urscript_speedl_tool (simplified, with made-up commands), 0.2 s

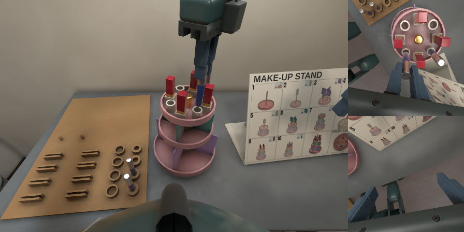R 351 179 191, 1 100 -1, 99 -1 -16, 110. L 57 152 280, 0 100 0, 60 0 80, 15. Base. Camera 498, 0 70 71, 100 0 0

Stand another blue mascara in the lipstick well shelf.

right: speedl(in_tool([0.000, 0.000, 0.000, 0.00, 0.00, 0.00]), a=5)
right: rq_move(0)
left: speedl(in_tool([0.000, 0.001, 0.040, 0.00, 0.00, 0.00]), a=5)
left: rq_move(255)
set_base([0.000, 0.000, 0.00])
